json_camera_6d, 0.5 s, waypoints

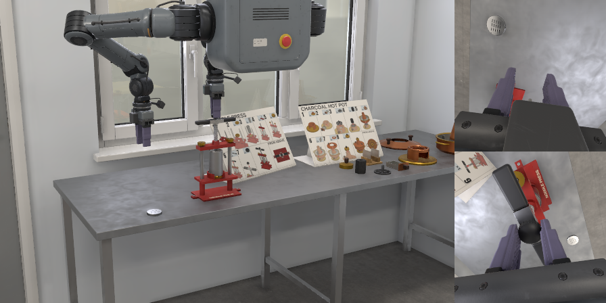R -45 -147 2305, 1 97 25, 24 24 -94, 31. L -313 -36 2212, 0 97 25, -56 -21 80, 42. Base. Camera 1529, 0 -97 -25
{"right": {"position": [-0.045, -0.147, 2.305], "rotation": [0.971, -0.068, 0.230, 0.239, 0.245, -0.940], "gripper": 0.031}, "left": {"position": [-0.313, -0.036, 2.212], "rotation": [-0.829, 0.145, -0.540, -0.559, -0.209, 0.803], "gripper": 0.042}, "base": [0.000, 0.000, 0.000]}

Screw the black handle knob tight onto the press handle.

{"right": {"position": [-0.046, -0.144, 2.305], "rotation": [0.793, 0.152, -0.590, -0.609, 0.202, -0.767], "gripper": 0.046}, "left": {"position": [-0.313, -0.035, 2.211], "rotation": [-0.830, 0.144, -0.540, -0.558, -0.209, 0.803], "gripper": 0.042}, "base": [0.000, 0.000, 0.000]}
